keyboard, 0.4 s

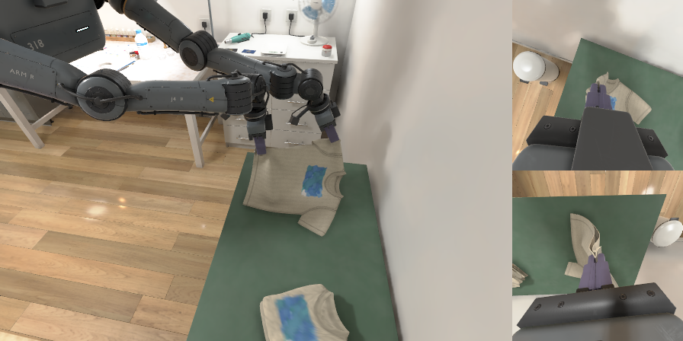R 11 523 654, 14 99 0, 1 0 100, 4. L 250 521 713, 48 88 -1, -1 -1 -100, 3. Base. Camera 715, -1 69 73, 100 1 0

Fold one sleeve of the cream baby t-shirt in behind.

R> a1 x4 L> d1 x2
